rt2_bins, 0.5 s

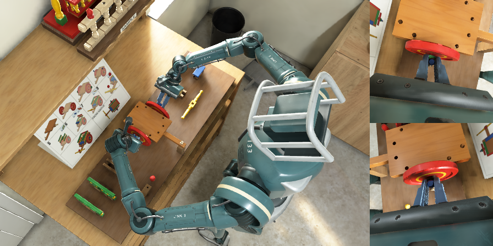R 528 -54 113, 2 63 -78, 100 -1 2, 14. L 528 133 116, 3 -52 -85, -100 -3 -1, 14. Base. Camera 140 535 1547, 16 -37 -92, -84 -54 7

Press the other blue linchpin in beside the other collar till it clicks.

0 128 128 135 128 128 128 254 128 128 136 128 128 128 255 128 128 128
